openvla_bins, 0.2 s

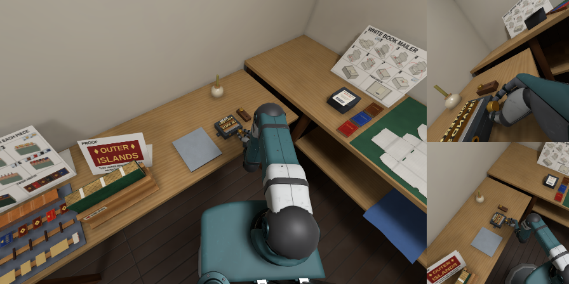R 160 -56 1084, -57 -53 63, 82 -42 39, 9, tips 10 30 124, 19 64 126, 7 45 70. Base. Head -2 58. Camera 923, 0 -53 -85

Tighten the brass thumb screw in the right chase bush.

128 128 128 128 128 128 0 126 116 131 126 140 131 128 128 128 128 128 128 128 128
